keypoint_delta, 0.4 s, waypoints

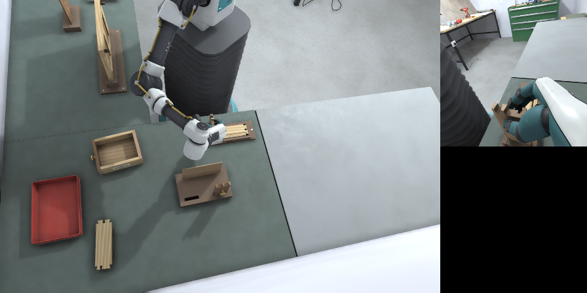R 98 1142 598, -14 70 70, 98 -1 20, 8, tips 16 35 124, 24 58 125, 6 58 125, -10 41 60, -21 41 55. Base. Camera 2078, 10 91 39, 99 -11 0

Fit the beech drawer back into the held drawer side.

R500503500507499502491499499t501506498i499496499m500497500r500500500l500500500
